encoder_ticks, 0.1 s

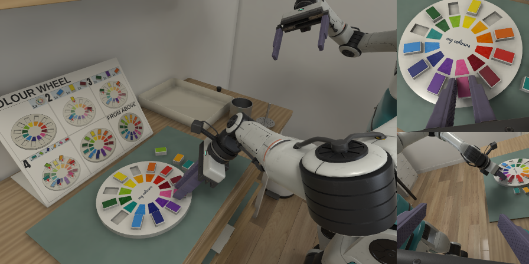R joints 61 36 -37 100 -63 89 -16, 399 -38 340, -27 81 -52, 90 3 -43, 128. L joints 72 70 -100 112 -143 66 95, 491 420 42, 46 31 -83, 56 -83 0, 23. Torso joints 392. Base. Camera 193 780 576, 46 -67 -58, -81 -59 4
2740,2453,1626,3186,1336,3060,1868,128,2867,2844,912,3324,418,2802,3128,23,392,0,0,2048

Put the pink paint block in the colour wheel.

2741,2453,1626,3185,1336,3061,1868,128,2866,2843,911,3323,417,2801,3129,37,392,0,0,2048
